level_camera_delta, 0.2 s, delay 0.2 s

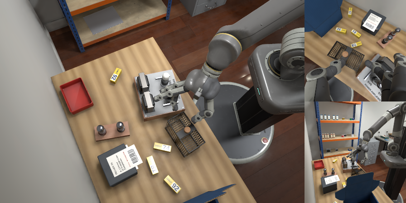R 155 765 280, -30 85 -43, -84 -2 55, 56, tips 0 -41 176, 30 113 167, 0 39 178, -30 114 165. Base. Camera 943, 4 92 38, 100 -4 0

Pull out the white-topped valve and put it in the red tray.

R462507613498482503505t500497500i500511491m500502500r500509492 B500500500
